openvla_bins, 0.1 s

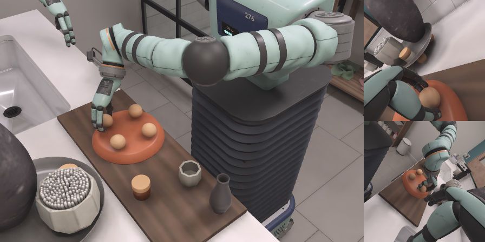R -320 -238 993, -1 73 68, 55 57 -61, 81, tips 13 -10 103, 18 89 104, 3 90 105. L -197 -2 936, -1 74 68, 25 -65 72, 43, tips 13 -12 104, 17 -67 105, 3 -67 105. Base. Camera 696, 0 -74 -68

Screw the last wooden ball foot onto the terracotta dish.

128 128 128 128 128 128 255 128 128 128 128 128 128 128 128 128 128 128 128 128 128 128 131 128 126 128 128 130 128 128 129 128 128 128 128
